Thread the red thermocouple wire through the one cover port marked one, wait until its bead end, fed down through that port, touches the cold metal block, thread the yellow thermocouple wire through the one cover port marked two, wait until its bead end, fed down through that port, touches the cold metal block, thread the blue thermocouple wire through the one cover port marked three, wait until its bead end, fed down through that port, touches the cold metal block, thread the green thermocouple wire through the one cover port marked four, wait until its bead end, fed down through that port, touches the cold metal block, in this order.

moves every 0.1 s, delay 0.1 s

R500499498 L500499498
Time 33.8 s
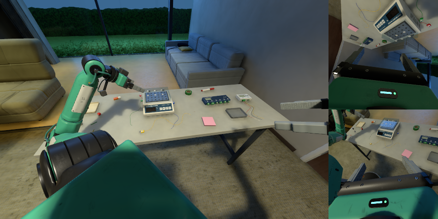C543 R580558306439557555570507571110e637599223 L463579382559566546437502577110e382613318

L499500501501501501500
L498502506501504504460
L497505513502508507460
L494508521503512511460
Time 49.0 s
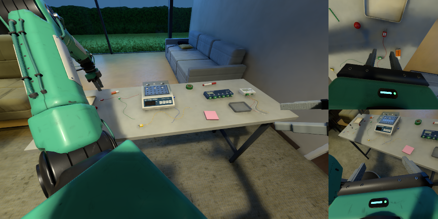C543 R580558306439558555570507571110e637599222 L384607420510600502482500598039e410508344

hold
L501499498499500499500
L502501495498499499500
L502503493498498498500e491505498
L503503490497498497500e485506494
L505505488495498496500e483509494
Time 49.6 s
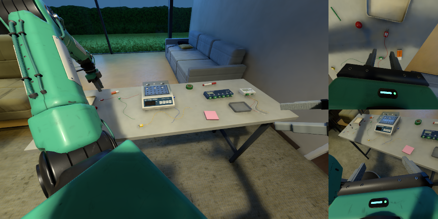C543 R580558306439558555570507571110e637599222 L384608419512599499480503598039e408509343

L507507486494498496500e481511494
L509508486494497496500e479513493
L511508485493497496500e477516493
L513508485492498496500e476520493
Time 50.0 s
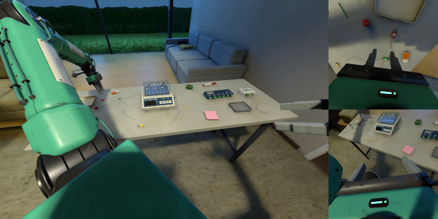C543 R580558306439558555570507571110e637599222 L388612413519598491477513596039e397514339

L514508486492498496500e476523493
L516508489492498497500e478526494
L518507491493499499500e478529495
L520505493494499500500e480531497
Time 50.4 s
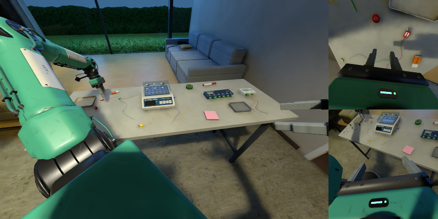C543 R580558306439558555570507571110e637599222 L393615409524595481475525594039e389522336

L521503495494499501500e483533498
L522501499495499503500e486536501
L523499504497499504500e490536503
L524495507499498505500e494536506
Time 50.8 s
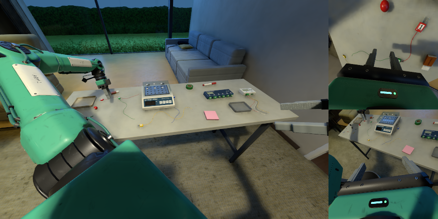C543 R581558306439558555570507571110e637599222 L403618408522594473472533590039e381539335

L524492509501497506500e497534507
L524488512503497507500e501532510
L524484514504496507500e504531511
L524481515505495507500e507530513
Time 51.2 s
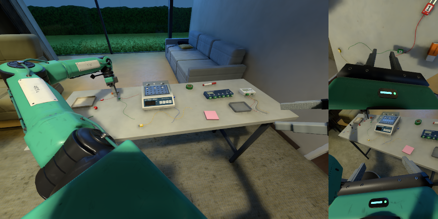C543 R580558306439558555570507571110e637599222 L412615412515596475466529590039e380549337

L522478516506494507500
L520476516507494506500
L518475514507493505500
L517475513507493505500
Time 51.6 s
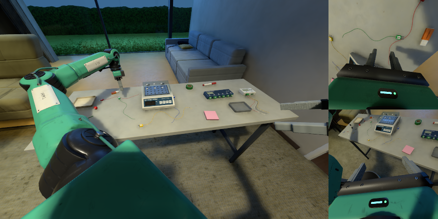C543 R580558306439558555570507571110e637599222 L423605420507599485455516588039e384560343

L515475511507493505500
L513476509506493504500e512511512
L510478507506494502500e510506510
L508482506505495502500e508504508
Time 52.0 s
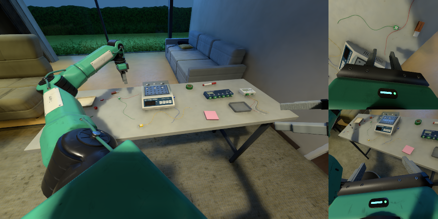C543 R580558306439558555570507571110e637599222 L428595426502600495445505583039e389565348

L506487504504496502500e508504507
L504490502
L502495499501499500500
hold
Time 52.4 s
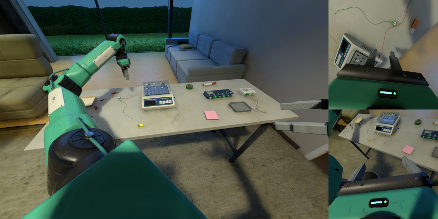C543 R580558306439558555570507571110e637599222 L431589428500600499441500581039e391565350

hold
hold
R496502501501499499500 L500503499
R490505505501498498500 L499509499
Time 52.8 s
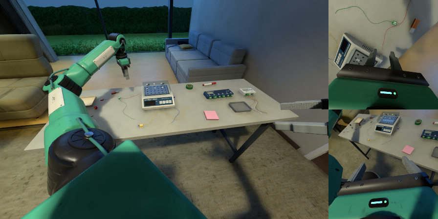C543 R580558306439558555570507571110e637599222 L431590428500600500440500580039e391565350

R481509510502497495500 L499517499500499500500
R473512514503496493500 L499525499
R466516519504495492500 L498534499500499500500
R462518522505494491500 L498539499500498500500
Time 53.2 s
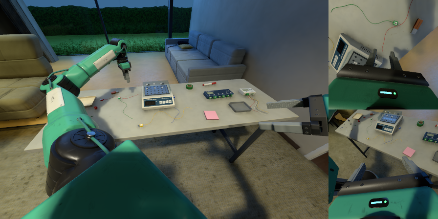C543 R573562311441560554567500574110e634599228 L430597428500600500440500580039e389565348

R460519522504493491500 L499541499
R460519522504493491500 L499539499501498500500
R461520522504494491500e480502530 L499533499
R461520522505494490500e478502530 L500527499
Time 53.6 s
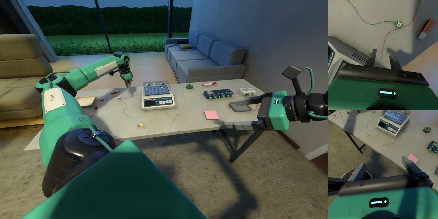C543 R554572322445565551557485581110e626600243 L430617428499600500437500578039e387564346

R461519522505493490500 L500518499
R461519523504493491500 L500510499
R461519523503493491500 L500503498
R460519522504493491500
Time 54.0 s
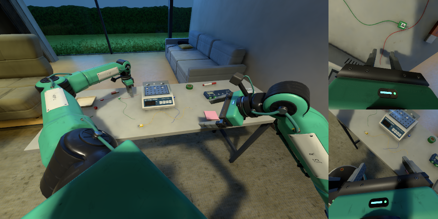C543 R538580332449570550547474584110e619599252 L430624428499600500437500578039e387565346

R460519522504492491500 L500498499
R461519522503492491500
R461519523503492491500e470496526
R461520523504492491500
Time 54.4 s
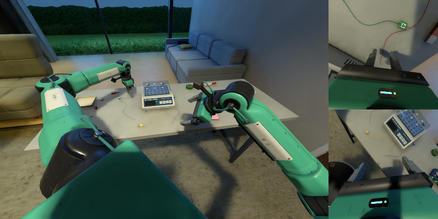C543 R521589342453574548533465588110e608596264 L430625428499600500437499578039e387565346

R461520523503493492500
R461518522503493492500
R465516520503493492500
R470514517502494493500
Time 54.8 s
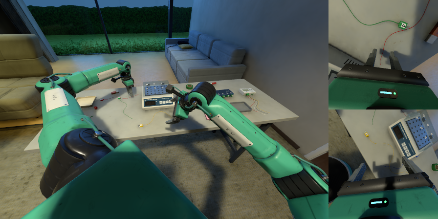C543 R502599353458579545515457589110e591592276 L430625428500600500437499578039e387565346

R479510513502495496500
R488505507502497498500
R495502502501499499500
hold
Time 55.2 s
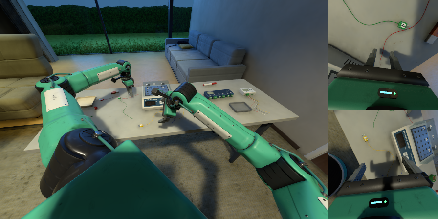C543 R494603358460580545507454589110e585591279 L430625428500600500437499578039e387565345

hold
hold
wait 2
R500498498
hold
